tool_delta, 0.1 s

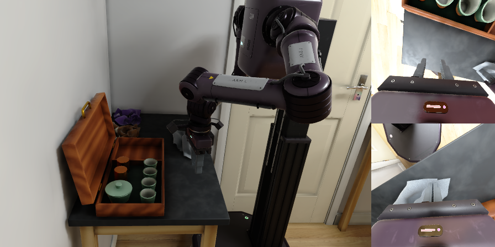R 76 585 1005, 0 100 0, -33 0 -94, 2. L 64 493 763, 0 100 -1, -26 1 97, 36. Base. Camera 600, 3 41 91, 100 -6 0

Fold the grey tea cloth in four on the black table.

R500500500500500500504 L500500500 B500500500
